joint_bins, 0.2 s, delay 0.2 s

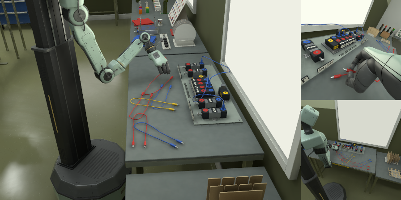R joints -60 12 113 -43 -108 87, 449 350 56, 22 23 -95, 75 -66 1, 0, tips 22 41 129, 25 66 131, 8 53 80, -13 50 71. Torso joints 601. Base. Camera 1178 -1266 906, -40 76 -51, 89 45 -4

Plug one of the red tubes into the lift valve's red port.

138 134 133 125 143 69 0 128 131 127 129 125 126 128 129 127 128 129 127 128 128 128 128
